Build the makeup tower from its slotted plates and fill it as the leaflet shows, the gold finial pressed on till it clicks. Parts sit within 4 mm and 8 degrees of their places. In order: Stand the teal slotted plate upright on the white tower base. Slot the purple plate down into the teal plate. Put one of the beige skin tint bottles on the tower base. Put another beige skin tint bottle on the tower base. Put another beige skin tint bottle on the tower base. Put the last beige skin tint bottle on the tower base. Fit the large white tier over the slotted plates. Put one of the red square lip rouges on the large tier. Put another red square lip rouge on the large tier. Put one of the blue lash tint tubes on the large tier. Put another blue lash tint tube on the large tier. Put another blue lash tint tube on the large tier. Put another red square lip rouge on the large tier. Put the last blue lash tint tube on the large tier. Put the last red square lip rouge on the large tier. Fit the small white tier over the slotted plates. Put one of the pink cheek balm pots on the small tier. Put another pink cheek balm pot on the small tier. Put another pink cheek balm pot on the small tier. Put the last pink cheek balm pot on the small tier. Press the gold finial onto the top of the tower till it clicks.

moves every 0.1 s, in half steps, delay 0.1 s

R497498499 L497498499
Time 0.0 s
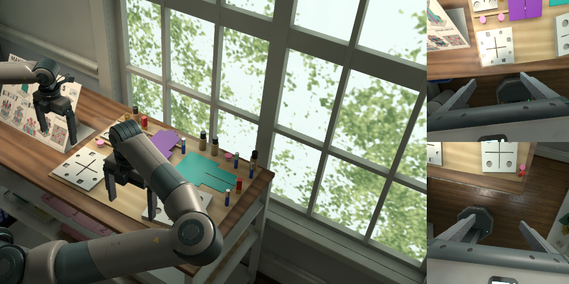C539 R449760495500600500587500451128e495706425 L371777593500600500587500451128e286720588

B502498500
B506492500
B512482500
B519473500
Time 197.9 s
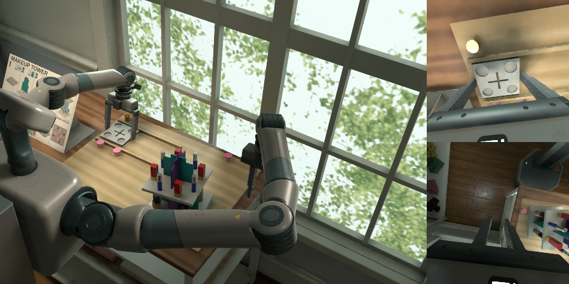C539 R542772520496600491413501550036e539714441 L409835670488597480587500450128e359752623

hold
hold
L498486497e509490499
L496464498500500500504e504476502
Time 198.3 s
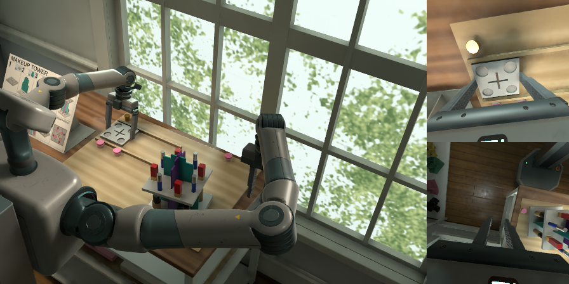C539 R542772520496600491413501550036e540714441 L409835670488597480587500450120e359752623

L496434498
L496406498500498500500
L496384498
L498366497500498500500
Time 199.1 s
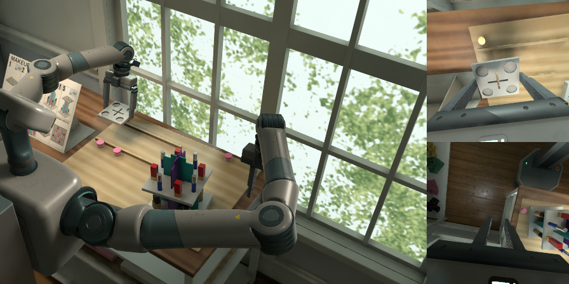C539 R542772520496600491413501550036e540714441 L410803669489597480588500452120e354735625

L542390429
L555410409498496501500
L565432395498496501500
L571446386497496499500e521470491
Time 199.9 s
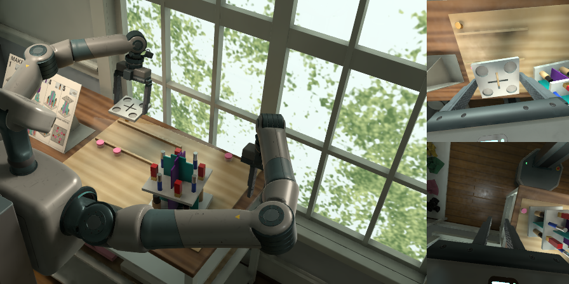C539 R542772520496600491413501550036e540714441 L429779640489597480590501456120e356719623

L574462379e554478481
L575462381497496499500e561476476
L575462381
L575462381498496501500
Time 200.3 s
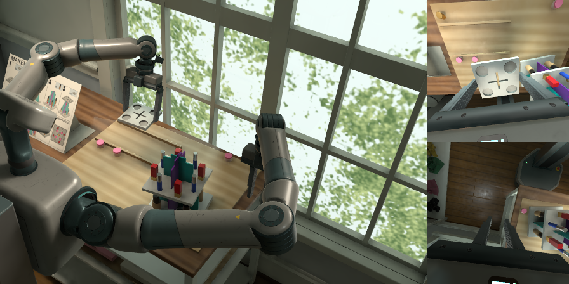C539 R542772520496600491413501550036e539714441 L441774622490597479591500458120e363715620

L573460382500496500500
L574462379
L572462380499496498500e576474459
L574462379499496498500e579472453
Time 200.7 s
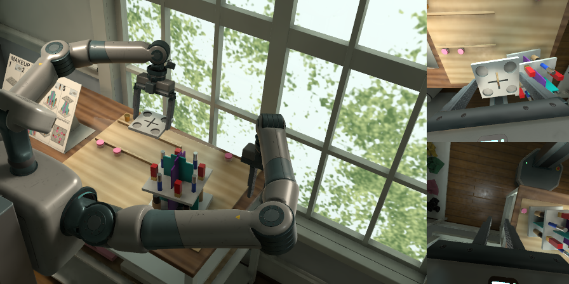C539 R542772520496600491413501550036e540714441 L453768603490597479592501460120e373711615

L575460381e580472447
L575462381500496500500e584476442
L573462382500496500500e588478437
L573462385e583478433
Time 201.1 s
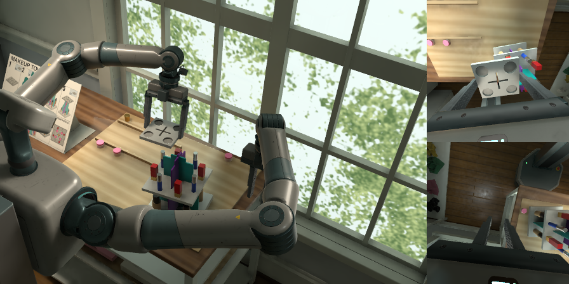C539 R542772520496600491413501550036e539714441 L466762584490597479592501462120e386706607

L565474392499496498500e576486438
L555494409e564498448
L538516434e546510465
L520530465
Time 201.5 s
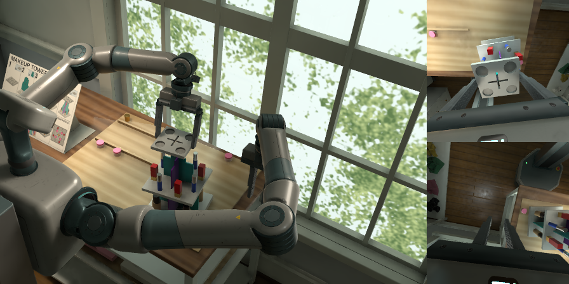C539 R542772519496600491413501550036e540714441 L476759568491597478593501463120e398703598

L507534486
L499530496
L496522498
hold
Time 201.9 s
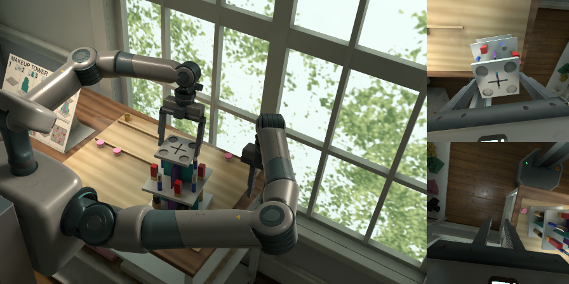C539 R542772520496600491413501550036e539714441 L478765565491597478593500464120e401705596

hold
hold
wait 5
L497500499
L498504501
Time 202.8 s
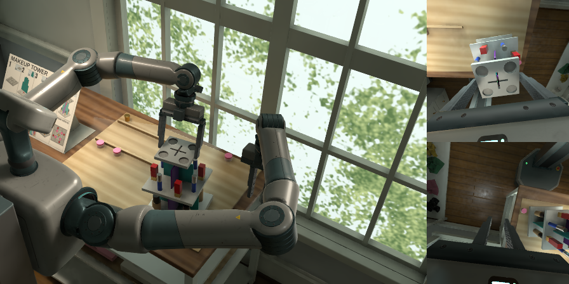C539 R542772520496600491413501550036e540714441 L478766565491597478593500464120e401706597

L498508501
L498510501
L497512499
L497512499
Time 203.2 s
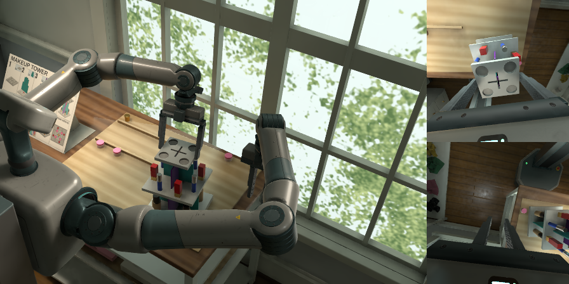C539 R542772520496600491413501550036e539714441 L479767565491597478593500464120e401707597

L494512499
L496512501
L496512501
L497512499
